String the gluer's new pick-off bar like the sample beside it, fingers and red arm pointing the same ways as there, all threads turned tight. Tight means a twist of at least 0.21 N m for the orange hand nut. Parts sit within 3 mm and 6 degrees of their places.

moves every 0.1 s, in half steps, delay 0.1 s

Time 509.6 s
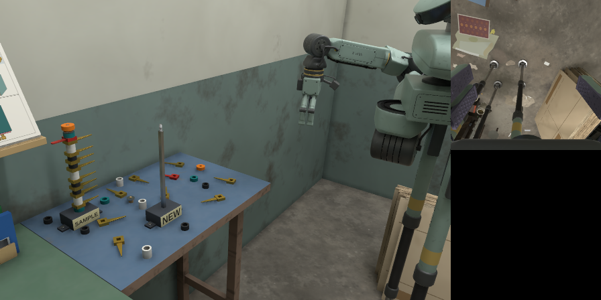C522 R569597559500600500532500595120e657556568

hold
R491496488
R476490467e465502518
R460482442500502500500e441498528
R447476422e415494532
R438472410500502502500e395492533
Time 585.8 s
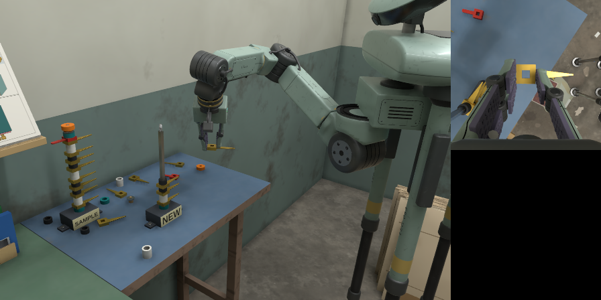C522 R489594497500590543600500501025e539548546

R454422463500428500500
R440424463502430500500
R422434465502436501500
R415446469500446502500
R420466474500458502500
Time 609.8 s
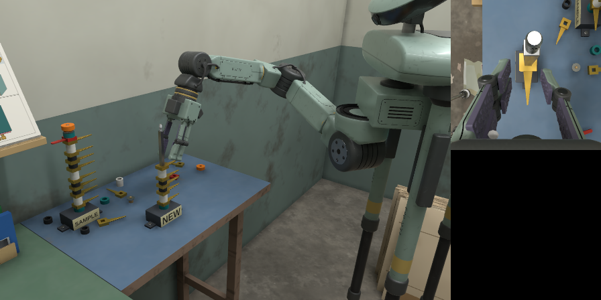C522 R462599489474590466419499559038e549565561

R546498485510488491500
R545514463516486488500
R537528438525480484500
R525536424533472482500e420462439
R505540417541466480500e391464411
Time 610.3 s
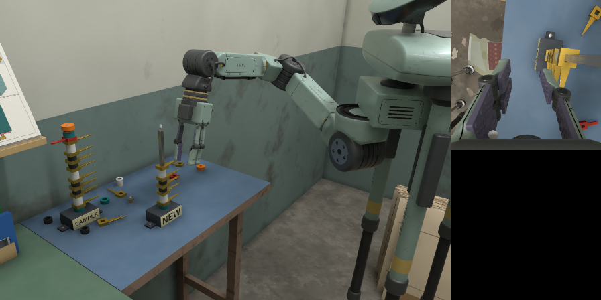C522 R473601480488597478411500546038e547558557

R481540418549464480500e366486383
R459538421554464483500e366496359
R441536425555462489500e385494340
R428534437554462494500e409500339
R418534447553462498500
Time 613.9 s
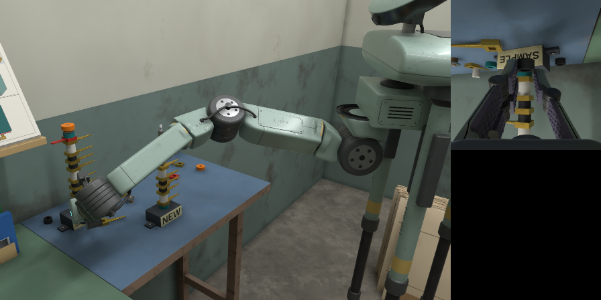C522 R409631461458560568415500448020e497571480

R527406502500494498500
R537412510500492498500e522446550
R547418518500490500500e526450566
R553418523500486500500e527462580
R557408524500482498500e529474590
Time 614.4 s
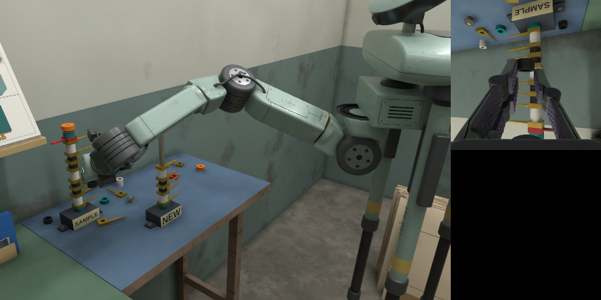C522 R418605462453560565419500442020e504555492

R558404528500482498500e533480589
R558406530500482500500e535484580
R561408533502480500500e541484579
R566416536502482500500
R577428541500484500500
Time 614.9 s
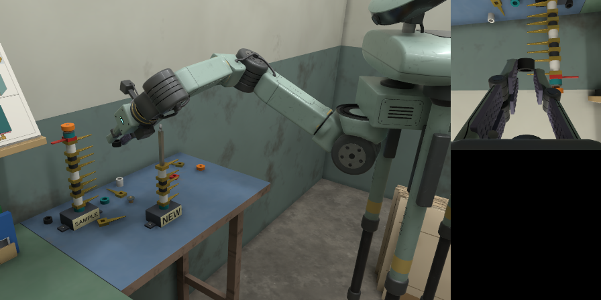C522 R434580469442560555431500427020e513548515

R582448544500486500500
R578470543500490498500
R566492536500496498500
R542514523
R524526515501500498500
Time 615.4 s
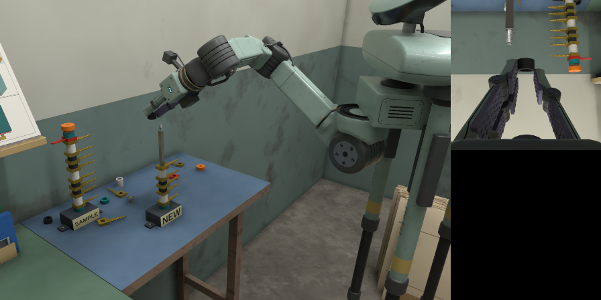C522 R455567480436560547440499420020e530543534

R510520508
R502506501500500500500
hold
hold
R498502500
R499506502
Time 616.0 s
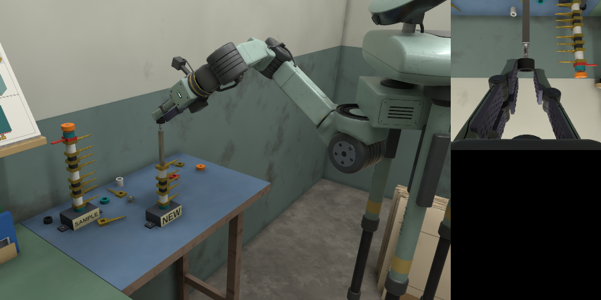C522 R458571482436560548441500420020e531544536

R499508502
R500510500
R500512500
R500512500
R500510500
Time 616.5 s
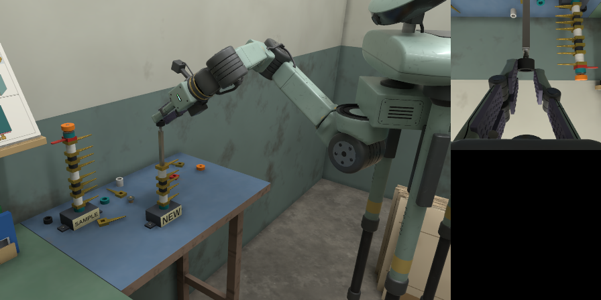C522 R458573482436560548441500420020e531545537

R500510500
R500510500
R500510500
hold
hold
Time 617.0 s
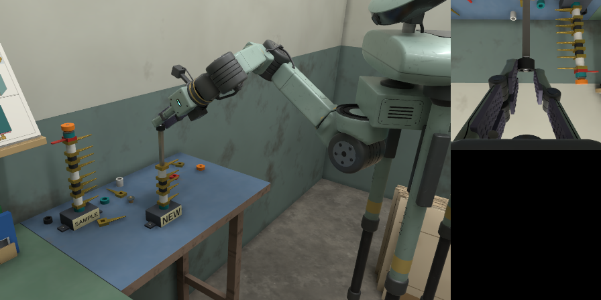C522 R458576482436560548441500420020e531546537

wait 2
R500502500
R500504500
R500506500
R500506500
R500504500
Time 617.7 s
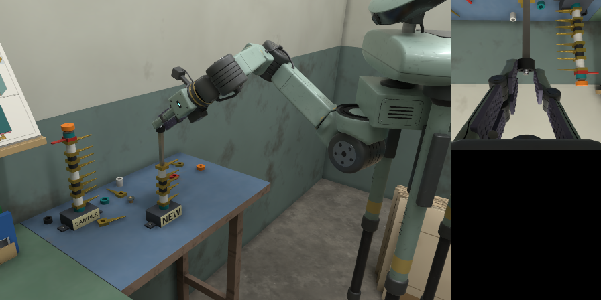C522 R458577482436560548441500420020e530546537

R500504500
hold
hold
hold
R500534500
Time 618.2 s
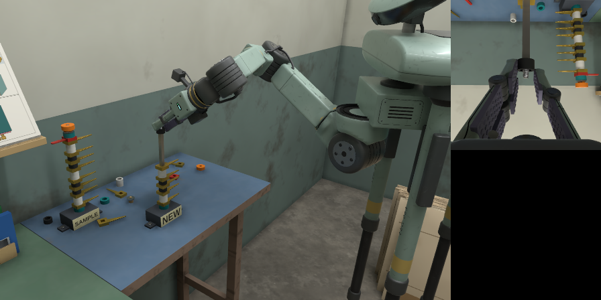C522 R458578482436560548441500420020e530546537

R500572500e483532508
R500594500
R500594500
R502570500
R501538498498500499518
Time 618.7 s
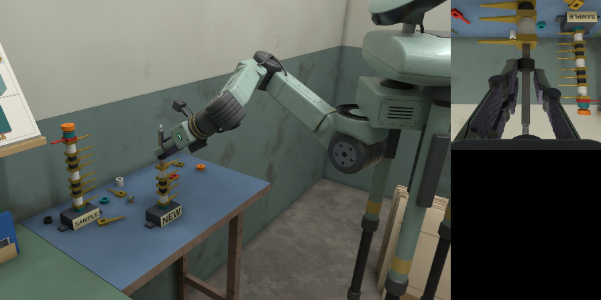C522 R458598482436560548440500420020e526554539

R502516500
hold
R500500500
hold
hold
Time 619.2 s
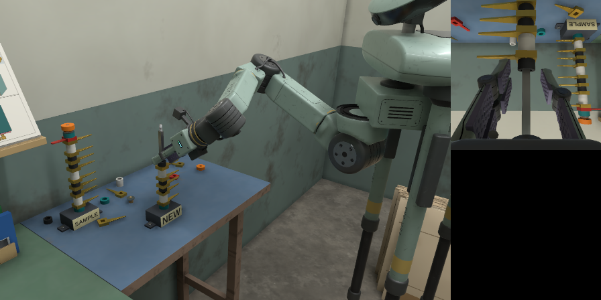C522 R458601482436560547440500420038e525556539

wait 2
R518474490500496500500
R535448482500492498500
R542442488497482495500
R540456503494470491500
R532476523492456485500
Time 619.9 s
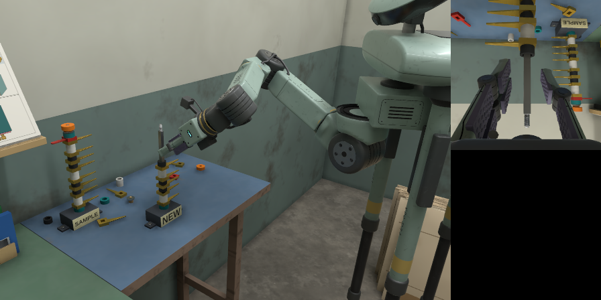C522 R465592480434562542446500416038e529553541

R524494542493444479500
R515508556494432475500e595610599
R506516562496422474500e589630584
R497520564500416475500e566618552
R485522561505416476500e533594527
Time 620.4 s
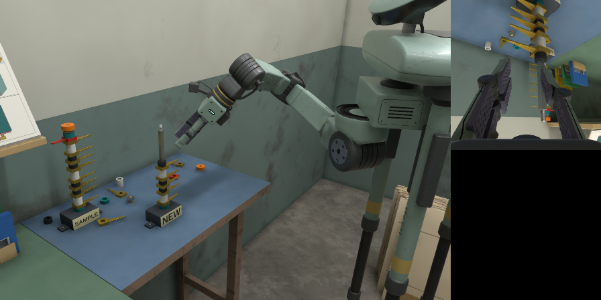C522 R470591491436577500500500400038e552575565

R474526557508416480500
R465532553512418483500
R457534551515416484500
R449534547516416488500
R442538542517418492500
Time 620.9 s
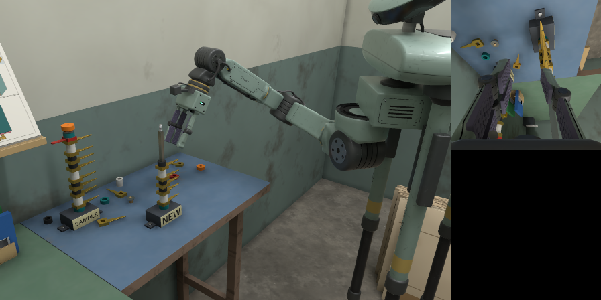C522 R463598507468588466572500430038e550591566

R437542539519418493500e424460456
R435544532519420495500e427436449
R434546526522420499500e424434438
R430550516524422505500e422458430
R427554511525420509500
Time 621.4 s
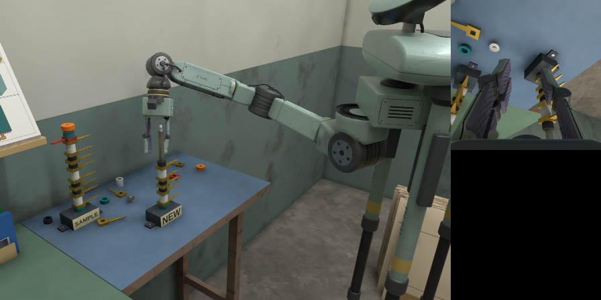C522 R446610517501595468600499501038e529581552

R428558500525422511500
R426562493526424513500
R429562488524430517500
R433562485521434518500
R445556486514448515500
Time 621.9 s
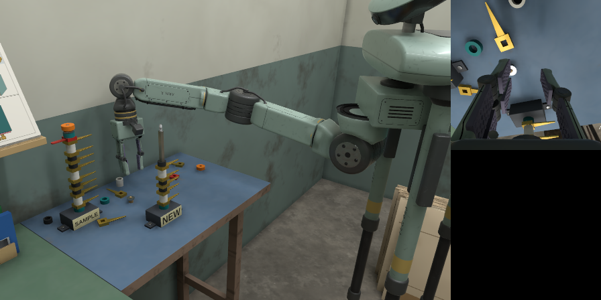C522 R426627517507599491575500567038e511581532

R463544490509466512500
R481524496506482509500
hold
R498498499
hold
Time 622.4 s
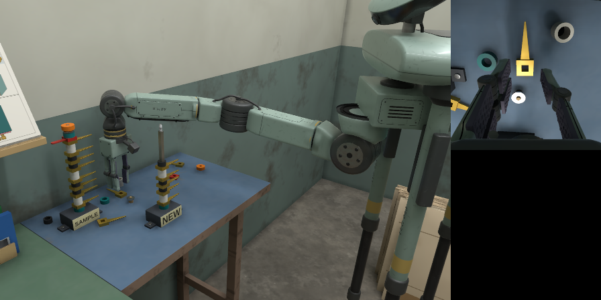C522 R418636514500600500553500585038e507585527

R500502498
R500518500
R500534500
R500536498
R500526498
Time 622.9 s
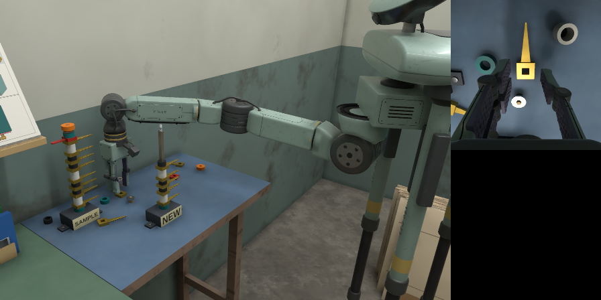C522 R418640514500600500553500585038e507586527

R500516500
R500508500500500500477
R500504500
R500504500
hold
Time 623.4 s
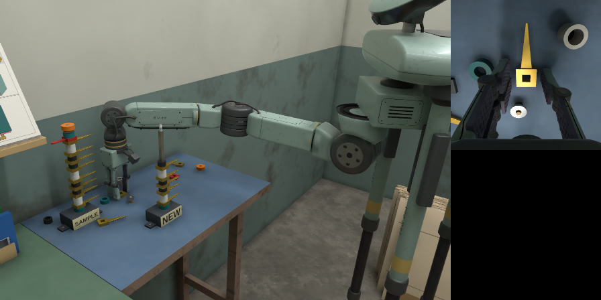C522 R418644514500600500553500585038e507589528

hold
hold
hold
hold
hold
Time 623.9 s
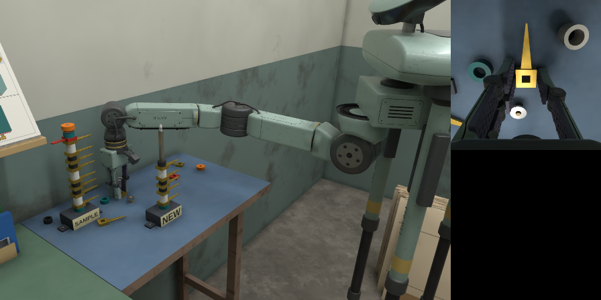C522 R418645514500600500553500585026e507589528

R503464497500506500500
R509426494500514500500
R520398487500528500500
R528390481500544500500
R535388475500552500500
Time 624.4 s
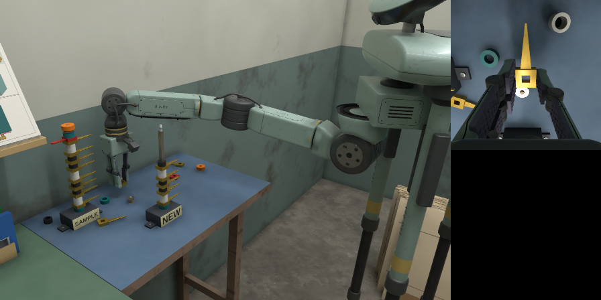C522 R420631512500600500563500578025e508582529

R539390472500556498500
R541392472500556498500
R542394468500556498500
R545394465500558500500
R547398462500556500500
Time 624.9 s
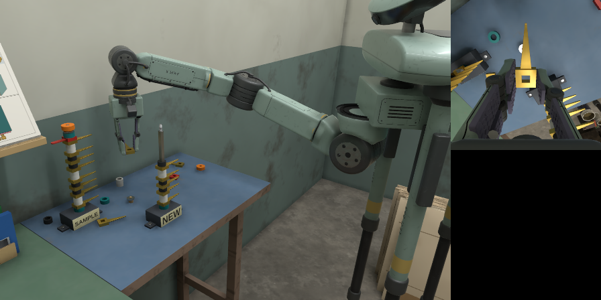C522 R431601505500600500593500536025e513566531

R550400460500556498500
R552406457500558498500
R557416454498564499500
R560432451498566500500
R557462456500562498500
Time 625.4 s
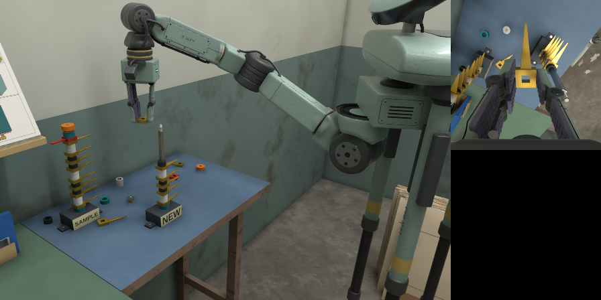C522 R445574493500600500598500481025e519551528

R551490461500554498500
R535514473498538499500
R518526488498522499500
R507522494
R502508500500502500500
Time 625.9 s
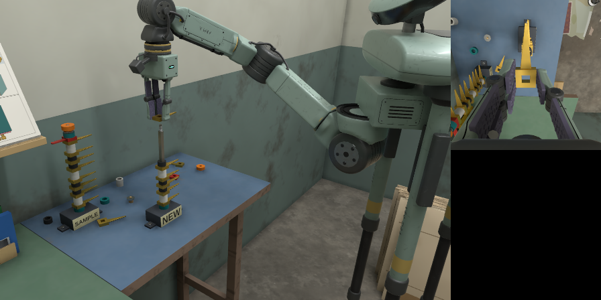C522 R457572484500600500581500442025e525547532

R500500500
hold
hold
R498504499
R500508498
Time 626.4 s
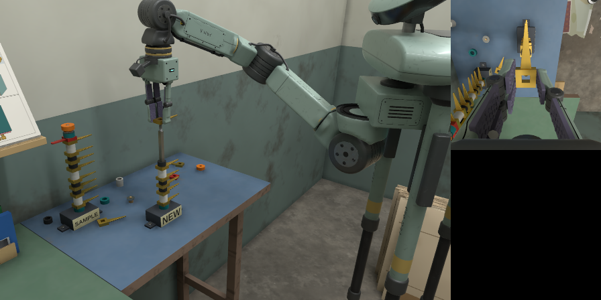C522 R457573484500600500581500441025e525547532

R500510500
R500510502
R500510500
R500510500
R500510500
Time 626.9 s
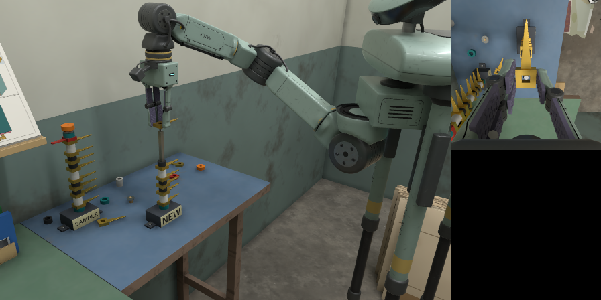C522 R457576484500600500581500441025e525548533

R500506500
hold
hold
R500502500
hold
R500504500
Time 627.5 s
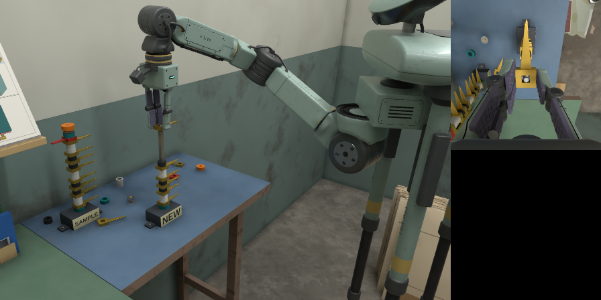C522 R457577484500600500581500441025e525549534

R500508498
R500508500
R500506500
R500504500
R500506500
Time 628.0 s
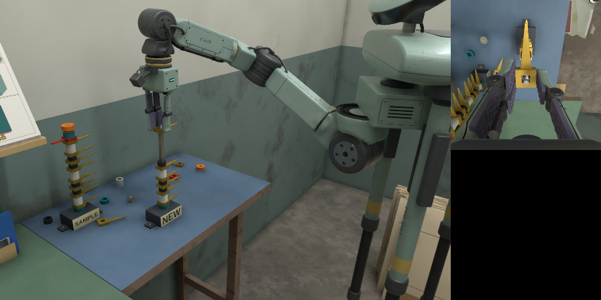C522 R457579484500600500581500441025e525550534

R500506500
hold
hold
R500530500
R500562498
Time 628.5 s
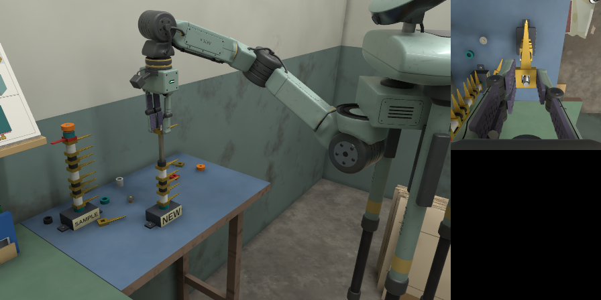C522 R457580484500600500581500441025e525550535

R500580500
R500576500
R500556498
R500532500500500500513
R500514498
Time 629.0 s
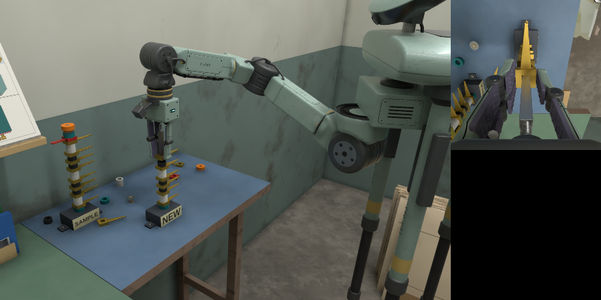C522 R457599484500600500581500441025e524558540

hold
R500500500
hold
hold
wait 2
R482486477
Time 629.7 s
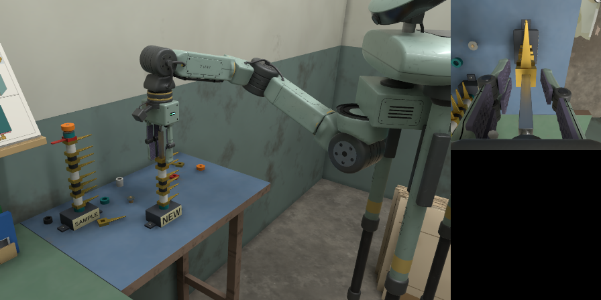C522 R457600484500600500581500441038e524559540

R464474453
R460474442
R460480444
R455484439
R451488431
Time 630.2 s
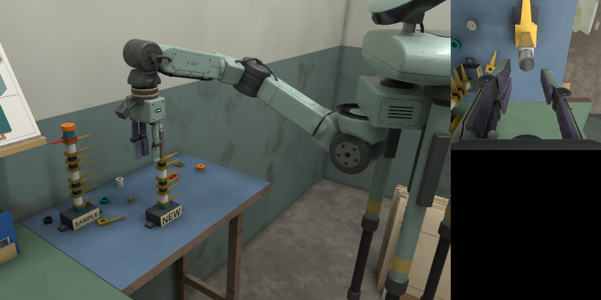C522 R448595473501600500581500441038e516557528

R455492439500502502500
R462494453
R480496476
R494498493
hold
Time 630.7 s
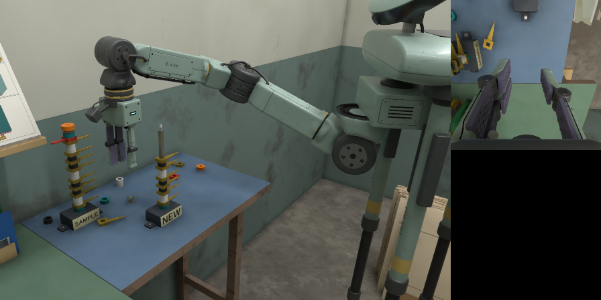C522 R438592459501600500580500441038e507556511

hold
hold
R503500503 B501501500
R508500508 B504502501
R513502511 B506503502
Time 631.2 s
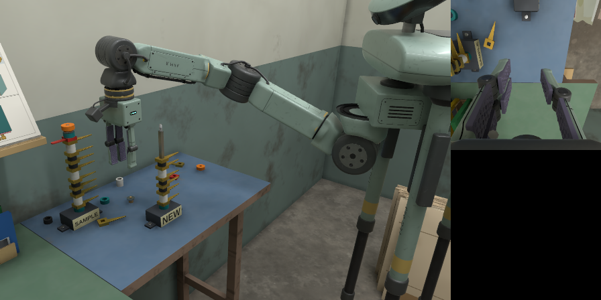C522 R438592459500600500580500441038e507556511

R516502517 B508505503
R523500519500502500500 B510506504
R525500521 B512507504
R526500523500502498500 B513507504
R524500523500502498500 B512507504
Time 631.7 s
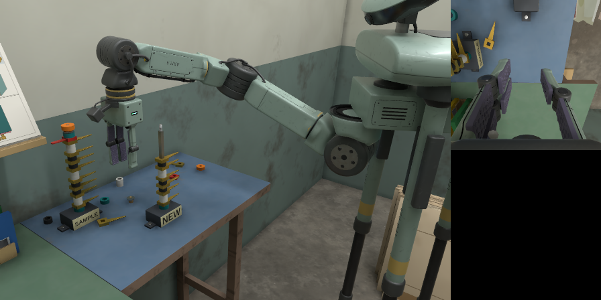C522 R438592459499600500581501441038e505555515

R523500521 B512507504
R523500519500502500500 B511506504
R520500516 B509505503
R516500515 B507504502
R511498510 B505503502
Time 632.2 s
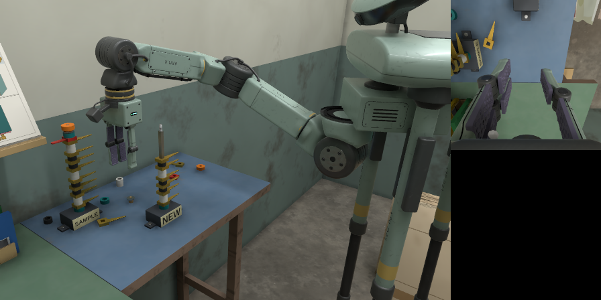C522 R438592459499600500580500441038e503555518

R505500503
hold
hold
hold
hold
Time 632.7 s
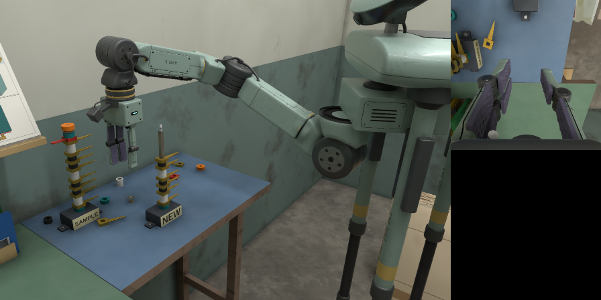C522 R439592459500600500581500441038e502555519

R486510485497518503489
R472520470491536506500
R462530460490548511500
R455534455489556515500
R450536452488562517500e478530487
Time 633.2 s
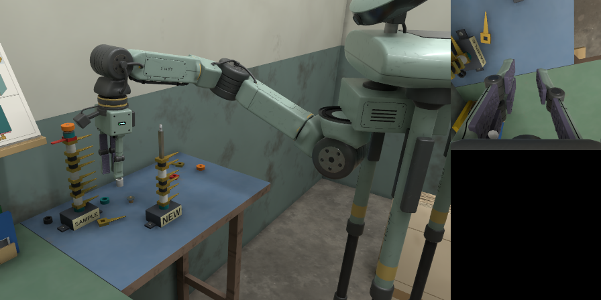C522 R432597452493600495561500421027e500556516

R450536454489562521500e476532485
R450538460491562525500
R451536464494562528500
R450534473499560529500e486508475
R449538477501560533500e478522468
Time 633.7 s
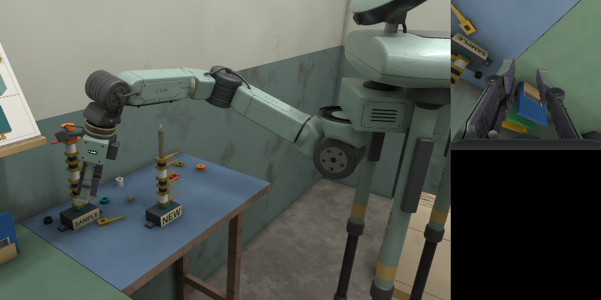C522 R418607441470595498506500400027e496560511

R449540485504560534500e478514458
R449538491509558537500e479504445
R449536502513558536500e476508432
R449540510516558535500
R446540523519556530500
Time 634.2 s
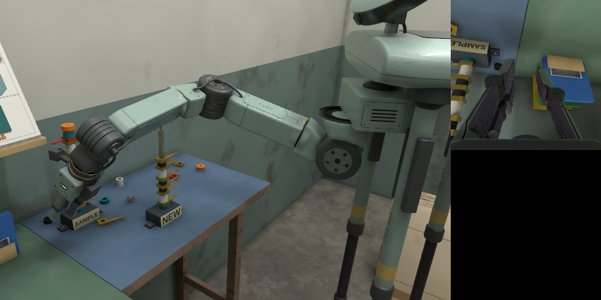C522 R404618439448581529452501412027e489564497

R445538536520554526500
R444536552519552520500
R443534565516548515500
R446530576512540509500
R453526579510532506500
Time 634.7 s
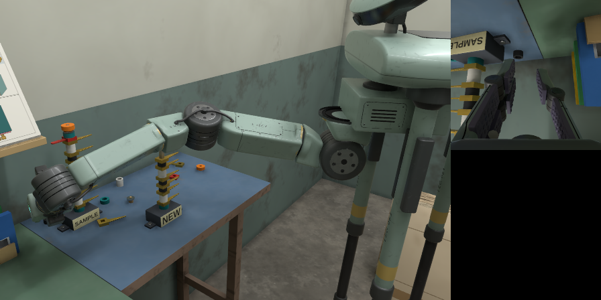C522 R389628452458564564417500445027e483576473

R458522582507524504500
R463520572505516503500
R471514560502508501500
R481510541
R489502523
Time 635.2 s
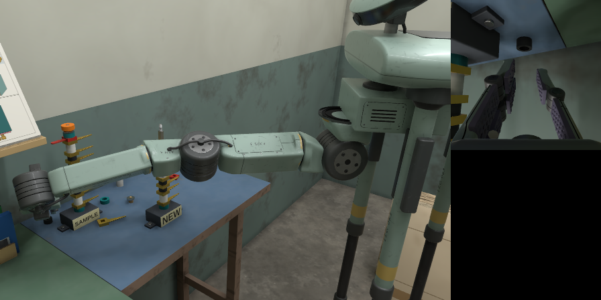C522 R379634471468561573409500460027e483590459

R496502509500502500500
hold
hold
R502518500
R504538499502498501500
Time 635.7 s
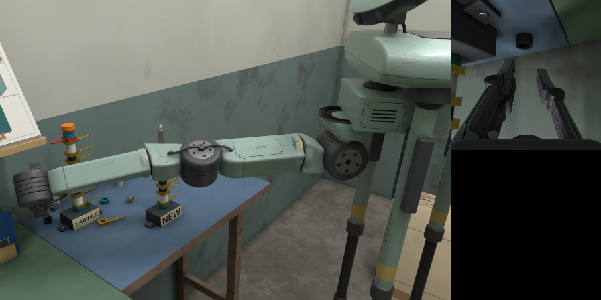C522 R378634473468561573408500460027e483593456

R504540499
R502526500500500500500
R500514500
R500508500500500500485
R500504502
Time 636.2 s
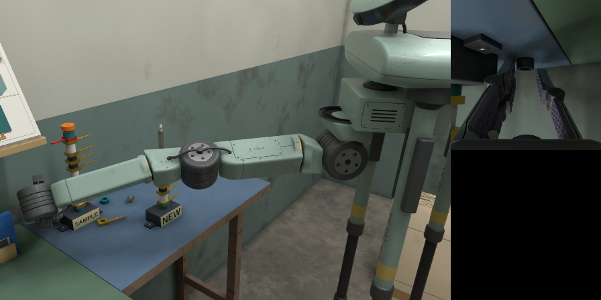C522 R379642472468560573408500460027e483595459

R500504500
hold
hold
R511480485
R524456472
